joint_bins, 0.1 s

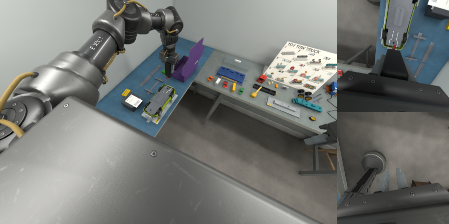R joints 128 54 -127 123 -74 15 -46, 430 -380 1220, 0 0 -100, 34 -94 0, 20. L joints 95 19 -120 52 -70 21 119, 664 306 1093, 0 0 -100, 10 100 0, 42. Torso joints 938. Base. Camera 109 31 1616, 44 22 -87, 45 -89 0

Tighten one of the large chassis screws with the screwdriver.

128 128 128 128 128 128 128 46 128 128 128 128 128 128 128 74 128 128 128 128
